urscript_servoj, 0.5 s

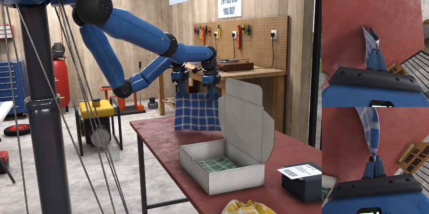R joints -35 62 24 2 -74 81, 652 187 192, 16 15 -98, 72 67 21, 7. L joints 8 17 109 -8 -113 -59, 539 308 209, 18 16 -97, 71 66 24, 2. Torso joints 725. Base. Camera -20 -1316 527, 25 94 -22, 96 -27 -5
servoj([-0.6023, 1.0833, 0.4139, 0.0348, -1.2830, 1.4172]) # right
rq_move(237) # right
servoj([0.1334, 0.2941, 1.8940, -0.1461, -1.9771, -1.0241]) # left
rq_move(249) # left
set_torso([0.725])
set_base([0.000, 0.000, 0.0000])

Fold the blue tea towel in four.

servoj([-0.5742, 0.7214, 0.9776, 0.0632, -1.4154, 1.3598]) # right
rq_move(241) # right
servoj([0.0112, 0.1118, 1.9795, -0.2155, -1.8754, -0.8860]) # left
rq_move(255) # left
set_base([0.000, 0.000, 0.0002])
